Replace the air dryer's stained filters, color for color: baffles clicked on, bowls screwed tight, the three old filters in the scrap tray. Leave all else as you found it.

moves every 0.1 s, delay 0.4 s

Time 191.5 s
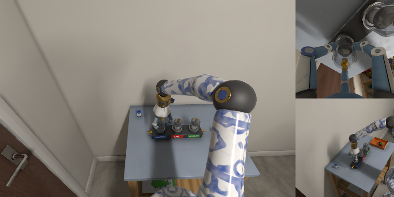C541 R522660382500600500530500405044t500470645i526515646m474515646e558560319

R500467500
R500463497500501500500
R500470484500503500500
R501481470500506500500
R501496459499509500500
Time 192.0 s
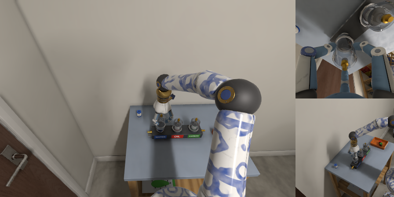C541 R522649382500600500529500404044t500470645i526515646m474515646e558556315

R502510455499510500500
R501523457499511500500
R501531462499512500500
R501539471499512500500
R501543479500511500500
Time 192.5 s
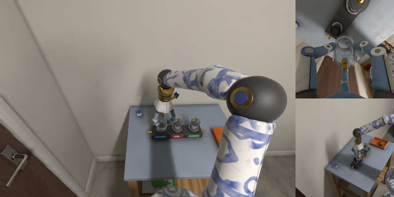C541 R523643367500600500518500402044t500470645i526515646m474515646e556546301

R501543487500511500500
R500539493500510500500
R500531497500509500500
R500521499500508500500
R501512500500505500500
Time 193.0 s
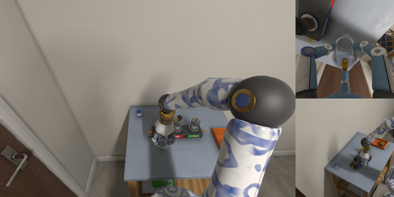C541 R523663353500600500498500400043t500470645i526515646m474515646e554545301

R500506500
hold
R500500500
hold
hold
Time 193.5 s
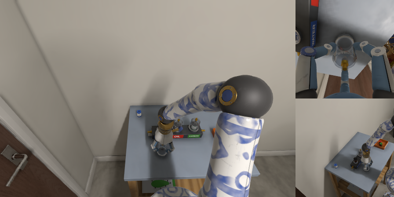C541 R523674352500600500487500401043t500470645i526515646m474515646e553550308

R500500500500499500500t500518493i476486488m524485488
R500499500500498500500t500506498i491495497m509495497
Rt500499500i501500500m500500501
R500499500500500500500t500499500i501501500m499501500
R500500500500501500500t500499500i501501500m499501500
Rt500499500i501501500m498501500
R500500500500501500500t500495500i505503500m495503500
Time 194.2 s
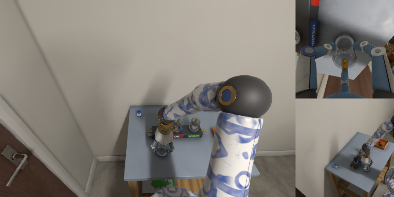C541 R523673352500600500488500401045t500469646i526515646m474515646e554550308

R500498500t500493500i506503500m494503500
R500493500500501500500t500495501i504502500
R500486500i502501500m498501500
R500477500
R500469501
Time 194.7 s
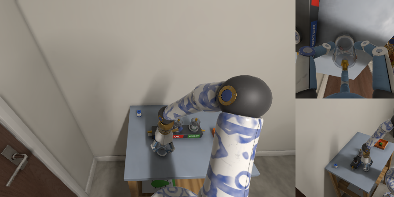C541 R523673352500600500487500401055t500464646i530518646m470518647e553549308

R500463509
R499460520500501500500
R499468536
R498479548499501500500
R498490552499501500500
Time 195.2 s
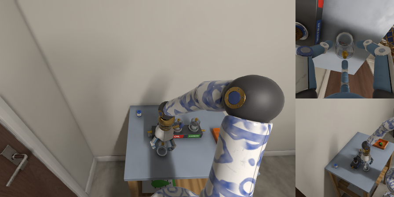C541 R523662353500600500486500401062t500461647i533519646m467520647e553544300

R498496548500502500500
R499502536
R499506524501501500500
R500505512
hold
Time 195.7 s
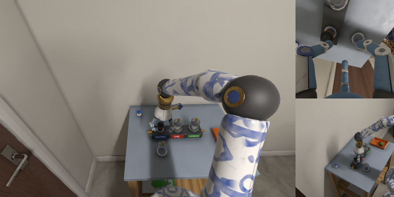C541 R522650373500600499484499401062t500461647i533519646m467520647e555552310

hold
R500500500
hold
R500503500t500505500i496498500m504497500
R501508500
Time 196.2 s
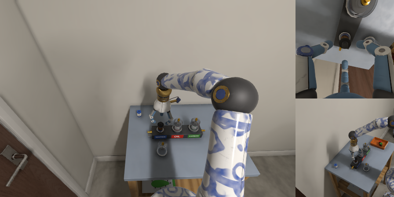C541 R522651382500600500483500401062t500461647i533519646m467520647e554555315

R501512500t500505500i496498500m504497500
R500514500t500505500i496498500m504498500
R500513500t500505500i496498500m504498500
R500509500t500505500i496498500m504498500
R500505500t500505500i496498500m504498500
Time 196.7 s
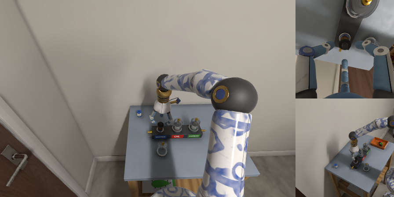C541 R522654382500600500483500401053t500466647i530517646m470517647e555557316

Rt500505500i496498500m504498500
Rt500505500i496498500m504498500
Rt500505500i496498500m504497500
Rt500505500i497498500m504497500
Rt500505500i496498500m504497500
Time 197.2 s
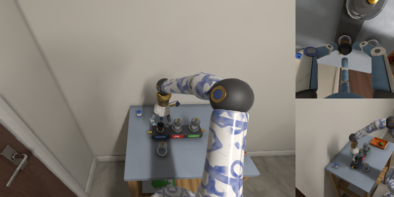C541 R522659382500600500483500401039t500474647i524514646m476514647e555558318

Rt500505500i496498500m504498500
Rt500505500i496497500m505498500
Rt500505500i496497500m505498500
Rt500505500i496497500m505497500
Rt500505500i496498500m505497500
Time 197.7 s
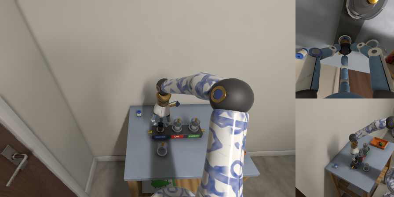C541 R522659382500600500483500401025t500482647i519512646m481510647e555558318

Rt500500499i496498500m505497500
Rt500502499i499500500m502499499
Rt500514493i485491491m516490490
Rt500526484i472483478m529483476
Rt500533477i464479466m538478464
Rt500529480i466481471m535480469
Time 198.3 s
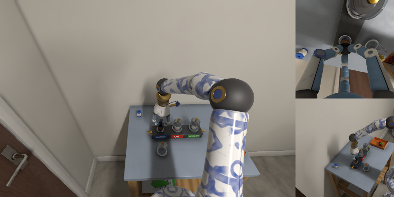C541 R522659382500600500483500401015t500486647i514508647m487508648e555558318

Rt500524485i472484479m529483477
Rt500526483i469483475m532481473
Rt500529480i466481470m535480468
Rt500530478i464480468m537479466
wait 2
R500497499
R500495499
R500491499
R500487499
R501484499t500528481i466482471m535480469
R499486499t500522487i472485479m529483477
R493488495500498500500t500521487i473486480m528483478
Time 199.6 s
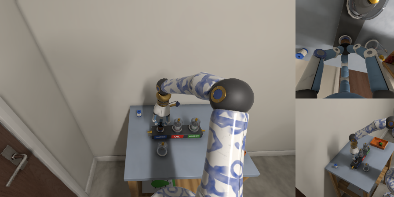C541 R522659382500600500483500401010t500489646i513507645m488507646e555558317

R485493488500496500500
R476507481500495500500m528484478
R470519477500494500500
R468527475500493500500
R469531475500493500500t500525484i470484476m532482474
